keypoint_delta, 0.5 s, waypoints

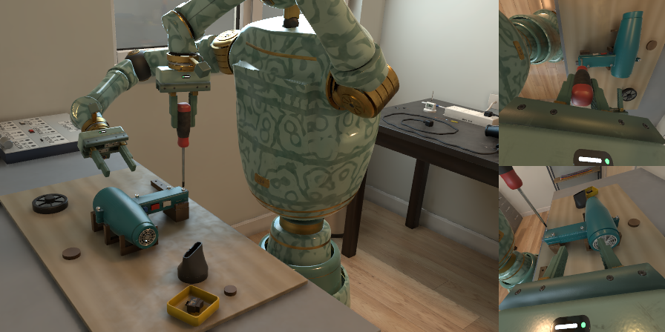R -295 466 1115, 56 42 -71, -78 -1 -62, 56. L -136 334 1082, -1 100 0, -93 -1 -37, 29. Base. Camera 586, 1 37 93, 100 -4 0

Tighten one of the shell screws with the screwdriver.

R500500500 L500511505525499509474499489 B500500500
